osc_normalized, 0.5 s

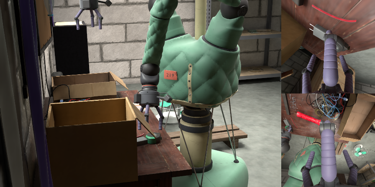R 289 -402 417, 0 0 -100, 0 -100 0, 102. L 432 -3 60, 41 22 -88, -82 -33 -46, 85. Camera 1621 764 639, -79 -54 -29, -55 83 -2

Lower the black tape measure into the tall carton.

[0.000, 0.000, 0.000, 0.000, 0.000, 0.000, -1.00, -0.092, 0.052, 0.016, -0.152, 0.255, -0.155, -0.67]
